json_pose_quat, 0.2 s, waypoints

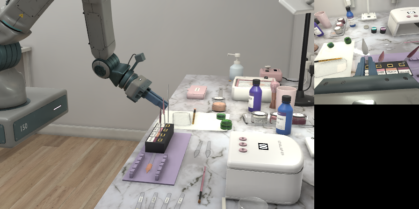R 536 147 106, 83 3 -55, 4 -100 0, 8. Base. Camera 783 -959 440, -23 93 -28, 97 23 -1
{"arm": {"position": [0.536, 0.147, 0.106], "rotation": [0.009, -0.881, -0.015, -0.473], "gripper": 0.008}, "base": [0.000, 0.000, 0.000]}

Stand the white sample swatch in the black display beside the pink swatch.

{"arm": {"position": [0.536, 0.148, 0.100], "rotation": [0.012, -0.883, -0.014, -0.468], "gripper": 0.000}}
